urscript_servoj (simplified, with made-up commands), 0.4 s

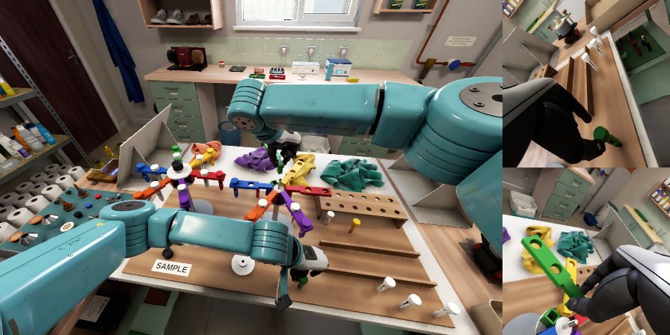R joints 107 -2 -100 75 72 -105 126, 532 -15 309, 6 1 -100, 60 -80 3, 2, tips 21 34 124, 16 59 126, 7 45 62. L joints 61 13 -89 108 39 -60 31, 331 -102 105, 0 0 -100, -38 92 0, 17, tips 15 -24 124, 16 -69 125, 6 -43 74. Torso joints 365. Base. Head 8 41. Camera 133 12 630, 75 10 -65, 14 -99 0
right: servoj([1.8718, -0.0335, -1.7474, 1.3037, 1.2590, -1.8328, 2.2060])
right: rq_move(248)
right: set_thumb([0.021, 0.034, 0.124])
right: set_index([0.016, 0.059, 0.126])
right: set_middle([0.007, 0.045, 0.062])
left: servoj([1.0678, 0.2279, -1.5575, 1.8883, 0.6787, -1.0548, 0.5338])
left: rq_move(209)
left: set_thumb([0.015, -0.024, 0.124])
left: set_index([0.016, -0.069, 0.125])
left: set_middle([0.006, -0.043, 0.074])
set_torso([0.365])
set_base([0.000, 0.000, 0.0000])
set_head([0.1385, 0.7118])

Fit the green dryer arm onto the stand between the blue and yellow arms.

right: servoj([1.7622, -0.1118, -1.7285, 1.1838, 1.1915, -1.8745, 2.2937])
right: rq_move(255)
right: set_thumb([0.020, 0.056, 0.116])
right: set_index([0.019, 0.037, 0.116])
left: rq_move(208)
left: set_thumb([0.016, -0.024, 0.124])
left: set_index([0.015, -0.069, 0.125])
left: set_middle([0.006, -0.044, 0.074])
